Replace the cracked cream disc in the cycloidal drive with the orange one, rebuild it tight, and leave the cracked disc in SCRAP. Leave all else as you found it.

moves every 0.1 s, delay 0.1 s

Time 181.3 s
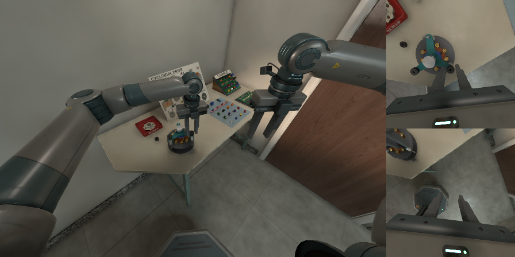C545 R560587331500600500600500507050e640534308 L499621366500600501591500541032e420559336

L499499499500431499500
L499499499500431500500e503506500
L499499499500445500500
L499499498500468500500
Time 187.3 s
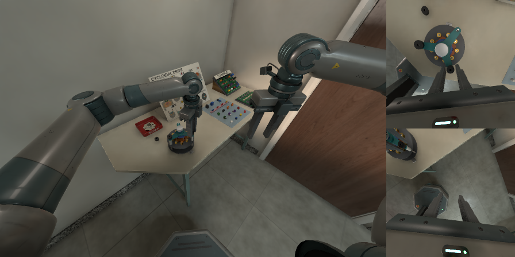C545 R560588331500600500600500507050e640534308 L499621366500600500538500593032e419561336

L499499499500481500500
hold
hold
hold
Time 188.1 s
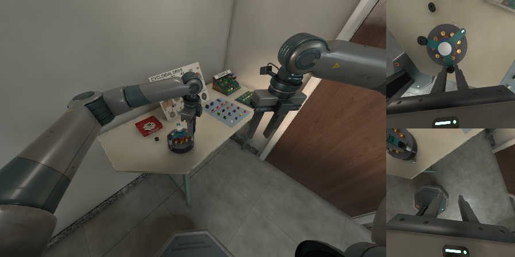C545 R560587331500600500600500507050e640534308 L499621366500600500545500589024e420561336

L499500500500570500500
L499500500500570500500e500496500
L499500500500570500500
L499500500501569500500
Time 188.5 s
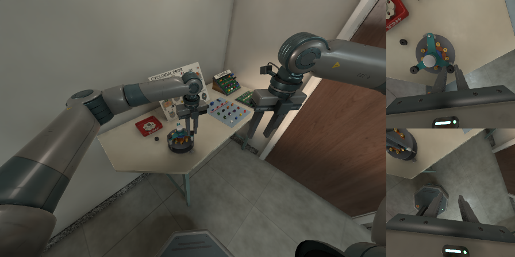C545 R560587331500600500600500507050e640534308 L499621366500600500597500525024e419560336

L499500500501569500500
L499500500500569500500e500497500
L499500500500569500500
L500500500500569500500
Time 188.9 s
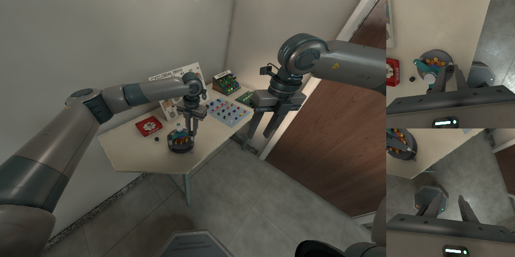C545 R560588331500600500600500507050e640534308 L499621366500600500582500443024e419559336

L500500500500569500500
L500500500500570500500e500496500
L500499500500570499500
L500500499500570499500
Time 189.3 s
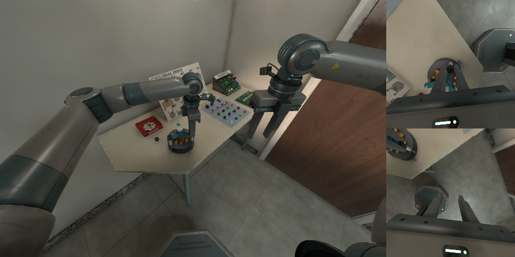C545 R560588331500600500600500507050e640534308 L499621366500600500511500401024e420558336

L500500499500565500500
L500499499500554500500
L500499499500543500500
L500499499500537500500e500497500
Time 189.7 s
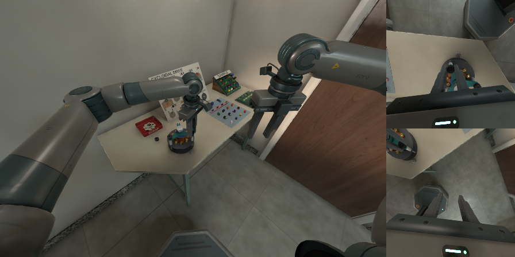C545 R560588331500600500600500507050e640534308 L499621366500600500441500420024e419557336

L500500499500532500500
L499500499500525500500
L499499500500518499500
L499499500500514499500
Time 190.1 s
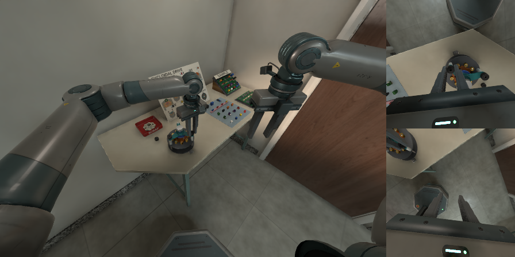C545 R560587331500600500600500507050e640534308 L499621366500600500416500446024e419556336

L499499500500512499500
L499499499500496500500
hold
hold
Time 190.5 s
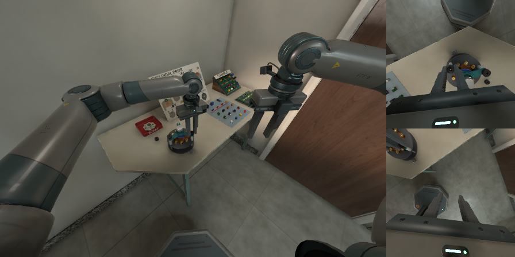C545 R560587331500600500600500507050e640534308 L499621366500600500413500451023e419556336

hold
hold
L499499499500499500513
hold
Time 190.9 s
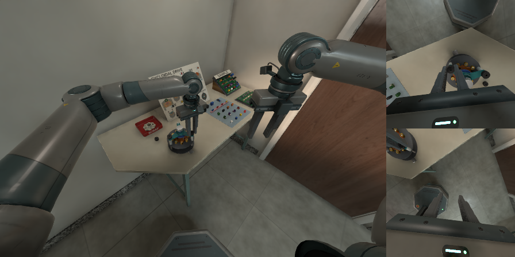C545 R560587331500600500600500507050e640534308 L499621366500600500414500449023e419556336

hold
hold
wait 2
L499494499
L499487499
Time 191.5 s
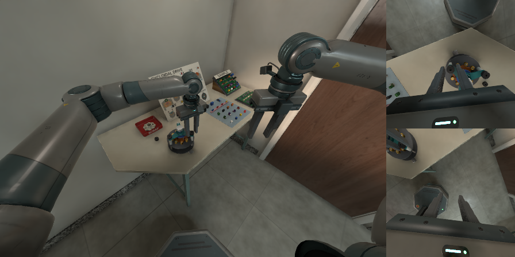C545 R560587331500600500600500507050e640534308 L499621366500600500415500448036e419556336

L499477499501500500500
L497470499501497500504
L488464501500483500500
L475463504500465500500e484478496
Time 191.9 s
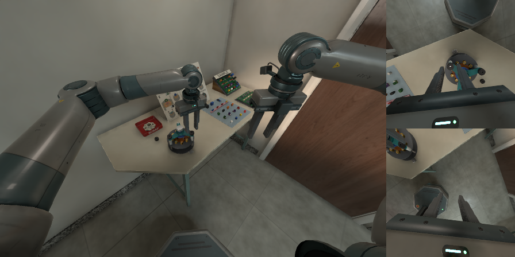C545 R560587331500600500600500507050e640534308 L499615366500600500415500447040e419552336

L458474507500447500500e470482492
L445489509500436500500
L438505510500430500500
L437515510500428500500
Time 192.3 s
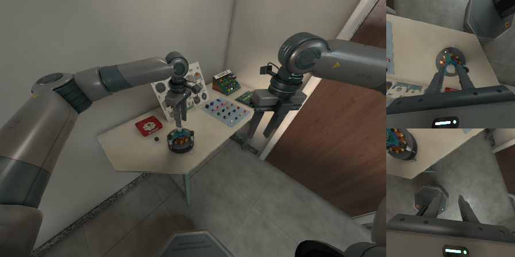C545 R560587331500600500600500507050e640534308 L484605369500600501466501406040e409546333

L439524510500428500500
L442530509500428500500e460516482
L446536509500428500500e466518483
L451540508500427500500e471520484
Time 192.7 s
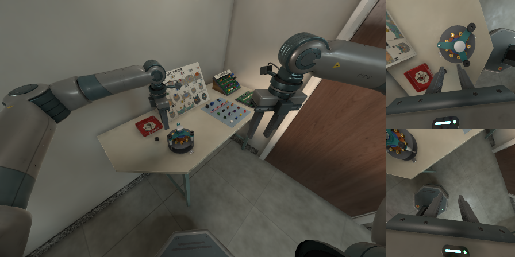C545 R560587331500600500600500507050e640534308 L463614373500600501551501414040e393551327

L459545507500427500500
L468545506500429500500
L479540503500436500500
L488533501501445500500
